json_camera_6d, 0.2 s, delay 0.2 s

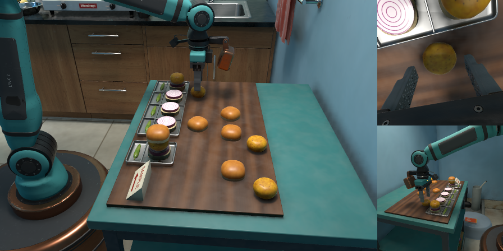R 34 -149 1057, 1 84 55, 11 -55 83, 66. Base. Camera 518, -1 -84 -55
{"arm": {"position": [0.034, -0.149, 1.057], "rotation": [-0.994, -0.050, 0.099, 0.111, -0.546, 0.831], "gripper": 0.066}, "base": [0.000, 0.000, 0.000]}

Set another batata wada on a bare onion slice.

{"arm": {"position": [0.034, -0.126, 1.072], "rotation": [-0.994, -0.048, 0.101, 0.111, -0.545, 0.831], "gripper": 0.066}, "base": [0.000, 0.000, 0.000]}
